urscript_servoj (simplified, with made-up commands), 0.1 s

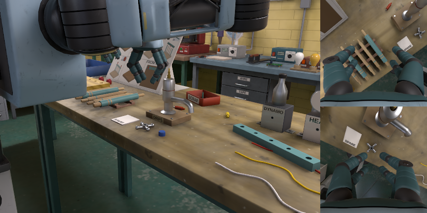R joints 97 33 -84 124 -80 95 -28, 339 -60 1018, 2 0 -100, 49 -87 1, 25, tips 19 -21 131, 19 21 131, -19 21 131, -19 -21 131. L joints 95 79 -77 135 95 -78 109, 403 209 1049, 32 -25 -91, -62 -79 0, 81, tips 18 48 131, 19 -48 131, -19 -48 131, -19 48 131. Torso joints 684. Base. Camera -170 -652 1174, 65 69 -30, 73 -68 1
right: servoj([1.6936, 0.5836, -1.4582, 2.1600, -1.4025, 1.6615, -0.4912])
right: rq_move(197)
right: set_thumb([0.019, -0.021, 0.131])
right: set_index([0.019, 0.021, 0.131])
right: set_middle([-0.019, 0.021, 0.131])
right: set_ring([-0.019, -0.021, 0.131])
left: servoj([1.6495, 1.3845, -1.3488, 2.3640, 1.6598, -1.3701, 1.9111])
left: rq_move(71)
left: set_thumb([0.018, 0.048, 0.131])
left: set_index([0.019, -0.048, 0.131])
left: set_middle([-0.019, -0.048, 0.131])
left: set_ring([-0.019, 0.048, 0.131])
set_torso([0.684])
set_base([0.000, 0.000, 0.0000])

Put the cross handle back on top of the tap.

right: servoj([1.6026, 0.6115, -1.5629, 2.2752, -1.5421, 1.5760, -0.3499])
left: servoj([1.6492, 1.3830, -1.3494, 2.3633, 1.6581, -1.3706, 1.9119])
left: rq_move(70)
left: set_thumb([0.018, 0.049, 0.131])
left: set_index([0.019, -0.049, 0.131])
left: set_middle([-0.019, -0.049, 0.131])
set_base([0.000, 0.000, -0.0001])
